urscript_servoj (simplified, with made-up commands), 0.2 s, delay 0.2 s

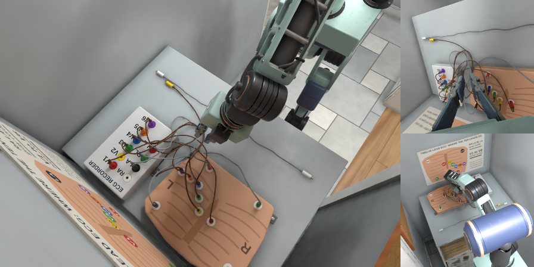R joints -15 36 -8 88 -21 56 9, 598 -15 171, 10 -37 -92, -18 91 -38, 17. Torso joints 394. Base. Camera 800 171 828, -28 -28 -92, -61 79 -5
servoj([-0.2612, 0.6218, -0.1411, 1.5317, -0.3749, 0.9822, 0.1541])
rq_move(223)
set_torso([0.394])
set_base([0.000, 0.000, 0.0000])

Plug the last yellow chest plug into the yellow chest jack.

servoj([-0.2011, 0.6282, -0.1294, 1.5564, -0.4536, 1.0755, -0.1085])
